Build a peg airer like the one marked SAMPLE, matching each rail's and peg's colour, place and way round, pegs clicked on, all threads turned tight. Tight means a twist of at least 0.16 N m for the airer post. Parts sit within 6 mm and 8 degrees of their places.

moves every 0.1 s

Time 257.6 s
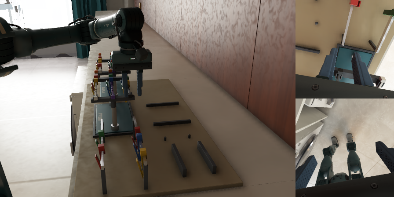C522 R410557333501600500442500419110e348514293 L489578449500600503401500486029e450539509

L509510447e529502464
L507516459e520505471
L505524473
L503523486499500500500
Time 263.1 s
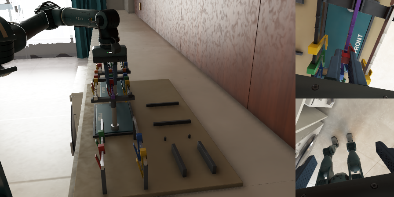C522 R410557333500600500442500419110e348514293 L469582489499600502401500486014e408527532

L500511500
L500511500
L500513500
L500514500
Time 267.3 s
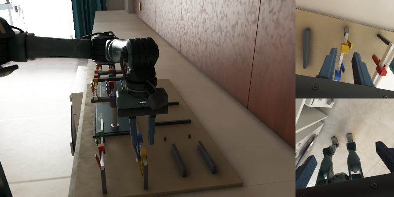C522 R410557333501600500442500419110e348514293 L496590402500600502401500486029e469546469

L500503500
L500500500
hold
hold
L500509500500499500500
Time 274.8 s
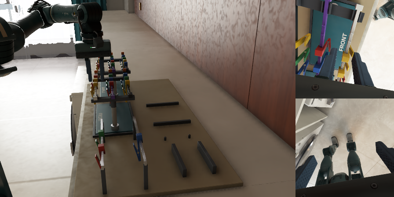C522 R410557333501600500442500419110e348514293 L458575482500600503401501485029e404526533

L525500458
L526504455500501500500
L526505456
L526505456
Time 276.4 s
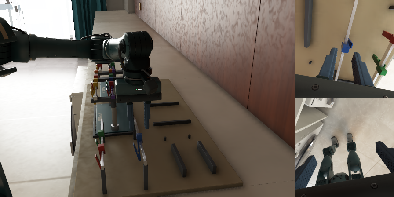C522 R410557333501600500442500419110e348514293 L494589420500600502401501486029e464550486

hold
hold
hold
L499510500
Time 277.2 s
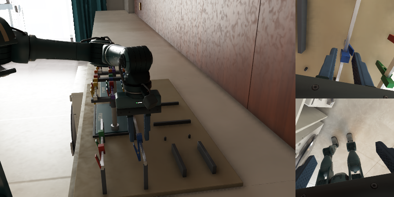C522 R410557333500600500442500419110e348514293 L494598421500600502401501486029e463552487

hold
hold
L500499500500500501471
hold
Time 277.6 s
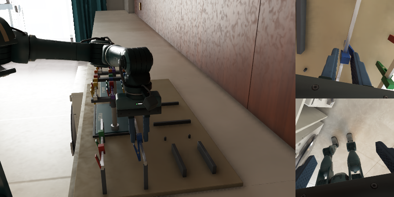C522 R410557333501600500442500419110e348514293 L494598420500600502401500486019e463552487

hold
hold
hold
hold
L499487500
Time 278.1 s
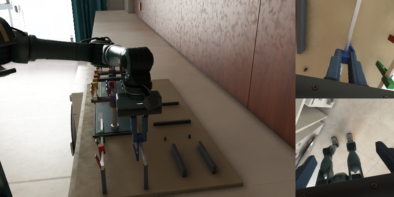C522 R410557333500600500442500419110e348514293 L494598420500600502401500486014e463552487

L499473500
L499458500499500499500
L499450503498500499500e502482501
L497454515496500500500e496477515
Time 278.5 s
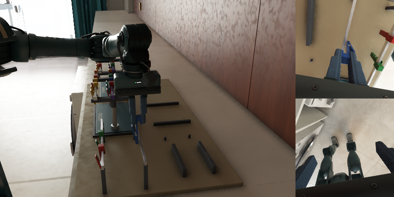C522 R410557333500600500442500419110e348514293 L494581421501600500401501485014e464547486

L495465528495500500500
L492475541494500500500
L491482548494500500500
L490485551495500499500
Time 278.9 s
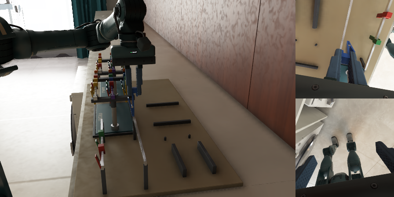C522 R410557333500600500442500419110e348514293 L491569437501600492401500485014e456541502

L490485552496500500500
L490485553496500500500
L490486553
L490489553
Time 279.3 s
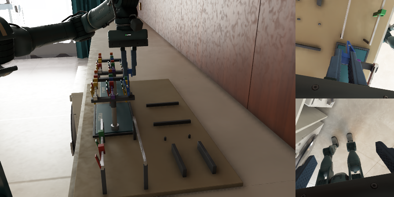C522 R410557333500600500442500419110e347514293 L486563460502599487401500485014e439535519

L491494550
L493507542505500501500
L495521531509500502500
L497534517511500502500
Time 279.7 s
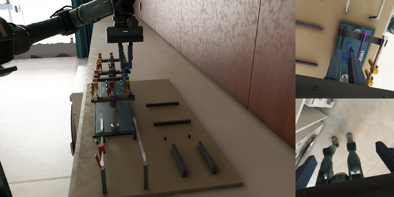C522 R410557333501600500442500419110e347514293 L483565478500600493401499486014e426531527

L499539508510500501500
L500531503506500500500
L500519501502500500500
L500509500
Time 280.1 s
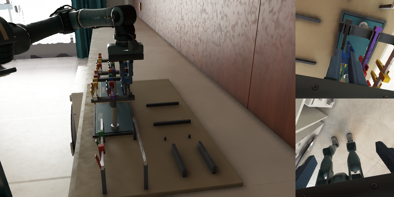C522 R410557333500600500442500419110e348514293 L482578480499600502401499486014e425530527

hold
hold
hold
L503500500
L505502501501500501500
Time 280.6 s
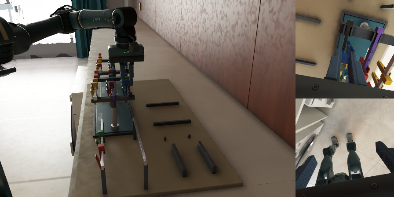C522 R410557333501600500442500419110e348514293 L483579480499600502401499486014e426530527

L504506500
L501509500500500500500
L500510500
L500511500
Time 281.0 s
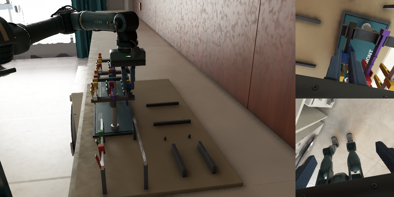C522 R410557333501600500442500419110e348514293 L484583480499600503401499486014e427530526

L500511500
L500511500
L500511500
hold
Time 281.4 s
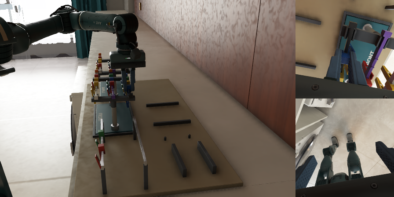C522 R409557333501600500442501419110e348514293 L484584480500600503401500485014e426530526

L499506500
L499503500
L499500500
L499498500
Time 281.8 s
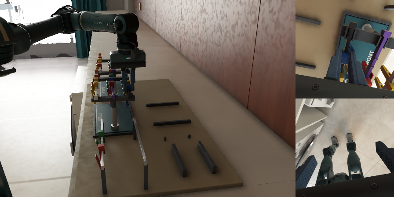C522 R410557333500600500442500419110e347514293 L484584480499600503401499486014e426530526

L499498500
hold
hold
hold
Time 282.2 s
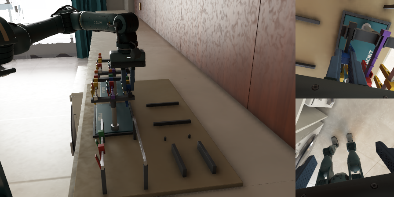C522 R410557333500600500442500419110e348514293 L484583480499600503401499486014e426530526

L500499500500500500515
hold
L500500500
hold
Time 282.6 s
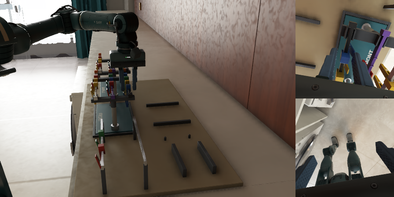C522 R410557333501600500442500419110e348514293 L484583480499600503401499486029e426530526

hold
hold
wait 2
L499489499
L498478496
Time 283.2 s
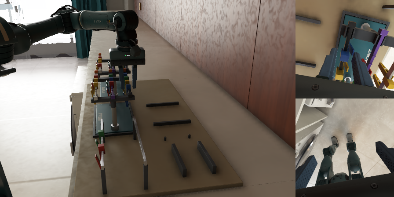C522 R410557333500600500442500419110e348514293 L483580480499600503401499486029e426530526

L496476487
L493481477
L490492464
L487502454
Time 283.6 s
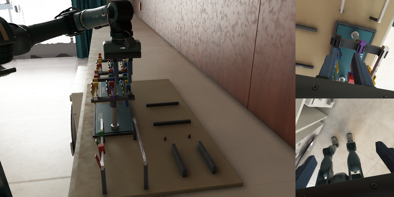C522 R410557333500600500442500419110e348514293 L480574468499600503401499486029e432532524

L485507449500500500500
L485508449
L485508449
L485508449e534514470
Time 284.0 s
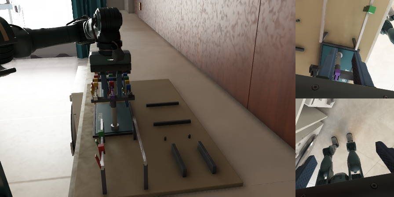C522 R410557333500600500442500419110e348514293 L473577445499600503401500486029e445539514

L485509450
L486510453
L490518465
L494524478
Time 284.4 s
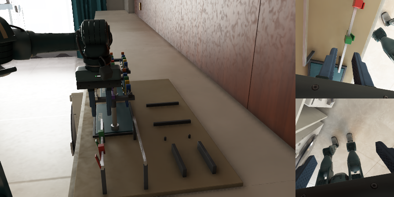C522 R410557333500600500442500419110e348514293 L468584428499600503401500486029e457544500

L497522489499500499500
L499516496
L500508500
hold
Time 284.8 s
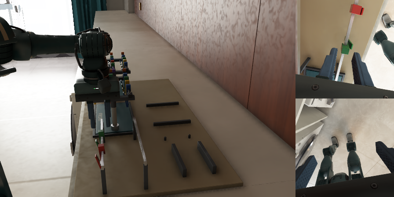C522 R410557333501600500442500419110e348514293 L468589426500600502401501486029e458547498

hold
L499506500
L499513500
L500516500
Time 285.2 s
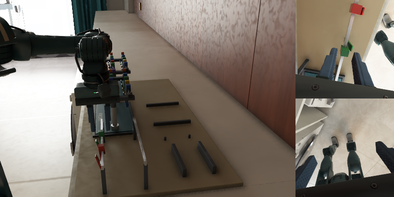C522 R410557333501600500442500419110e348514293 L467593426500600502401501486029e457547499

L501516500
L500513500
L500509500
hold
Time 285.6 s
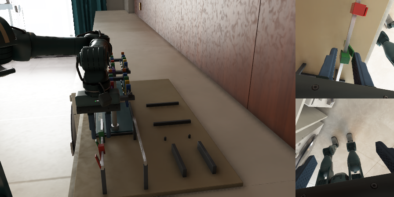C522 R410557333501600500442500419110e348514293 L467598426500600502401500486029e457549499

hold
hold
L500500500500500500471
hold
hold
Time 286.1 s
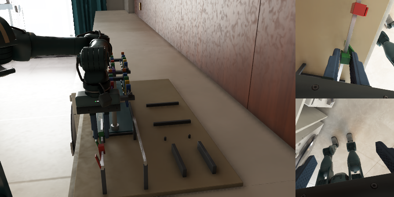C522 R410557333500600500442500419110e348514293 L468598426500600502401501486015e457549499

hold
hold
hold
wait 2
L499489500
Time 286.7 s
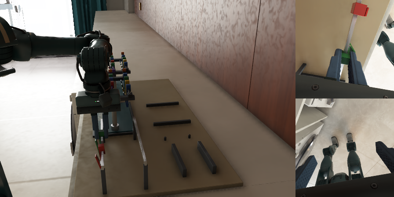C522 R410557333500600500442500419110e348514293 L468598426500600502401501486014e457549499

L499476500
L499462500499500500500
L500453502498500500500
L500455510497500500500
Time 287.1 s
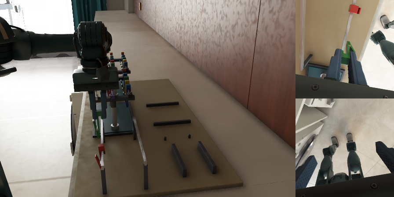C522 R410557333500600500442500419110e348514293 L468581427501600499401500486014e458545499

L501462519495500500500
L501472532494500500500
L501479543494500499500
L501483548494500499500
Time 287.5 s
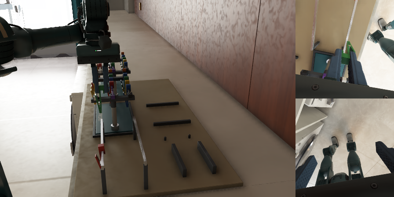C522 R410557333500600500442500419110e348514293 L468569442502600491401500486014e447539512

L501484548495500500500
L502485548497500500500
L502487548e458491524
L501491548
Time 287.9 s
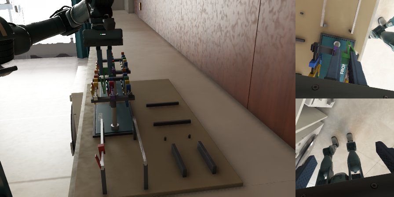C522 R410557333501600500442500419110e347514293 L469563463502599487401500486014e427532526

L501496546502501501500
L501510536506500501500
L501524525510500501500
L501533514511500501500
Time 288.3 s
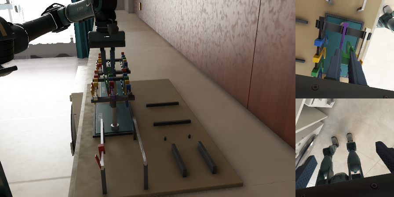C522 R410557333501600500442500419110e347514293 L469569477500600496401499486014e416529530

L500534506508500501500
L500526503504500501500
L500516501
L500507500
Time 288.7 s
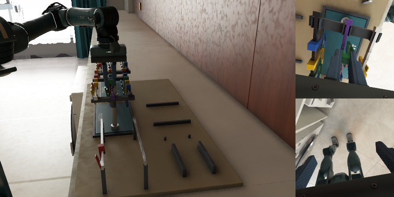C522 R410557333501600500442500419110e348514293 L469579478499600502401499486014e416528530

hold
L500500500
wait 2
L503501500501500499500
L505503500
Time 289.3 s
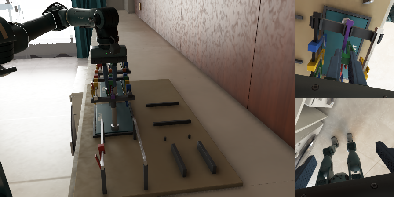C522 R410557333501600500442500419110e348514293 L470579478500600502401500486014e417528530

L504506500
L502509500
L500510500
L500511500
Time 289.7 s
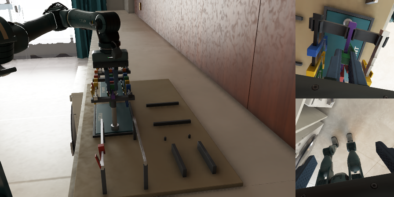C522 R410557333501600500442500419110e348514293 L470583478499600503401500486014e417528530

L500511500
L500511500
L500512500
L500511500
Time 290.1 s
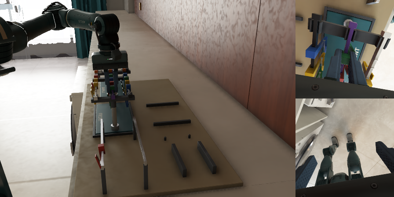C522 R409557333501600500442501419110e348514293 L470584478501600502401501486014e417527530

L500507501
L499503500
L499501500
L499499500
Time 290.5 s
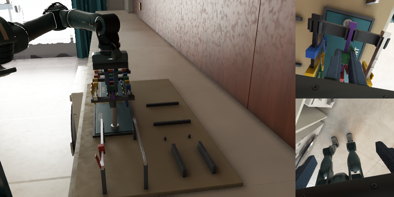C522 R410557333500600500442500419110e348514293 L470584478500600502401500486014e417527530

L499498500
hold
hold
hold
L500500500501500500515
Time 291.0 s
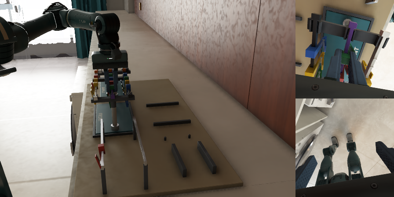C522 R410557333501600500442500419110e348514293 L470583478500600502401500486014e417527530

hold
L500500500500500500500
hold
hold
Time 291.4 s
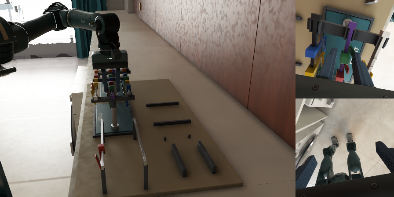C522 R410557333501600500442500419110e348514293 L470583478500600503401500486029e417527530

hold
L500489499e502506500
L500478495e505505499
L500477483e516506495
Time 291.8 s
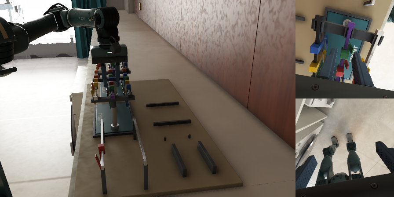C522 R410557333500600500442500419110e348514293 L470577476500600503401500486029e418529530

L499484470
L501493458
L501502450
L500506446
